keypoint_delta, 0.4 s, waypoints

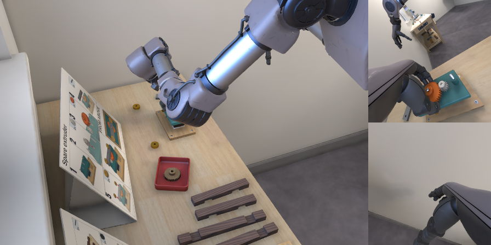R 316 747 1295, 0 100 0, -20 0 98, 96, tips 15 -12 123, 26 105 124, 5 106 125, -16 106 122, -40 102 103. L -34 788 1021, 1 100 1, -87 1 -49, 50, tips 15 -12 124, 23 -77 125, 5 -78 125, -12 -43 56, -28 -39 51. Base. Camera 1720, 0 65 76, 100 0 0

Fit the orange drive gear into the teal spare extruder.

R500500500 L500470503493499496507499504t500504500i500496500m500496499r500501502l500500502 B500500500
